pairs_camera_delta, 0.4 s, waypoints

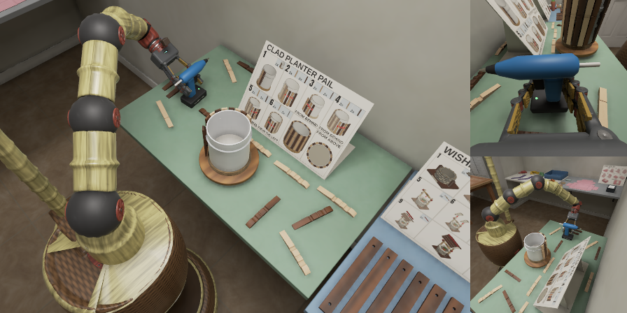R -164 -275 1287, 68 72 11, -62 66 -43, 61. Base. Camera 1001, 0 -55 -83

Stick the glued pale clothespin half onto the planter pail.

position x=+0 y=+0 z=+0 rotation rx=+0.1 ry=-0.1 rz=+0.1 grip=+19 | base forward=+0 left=+0 turn_left=+0.0
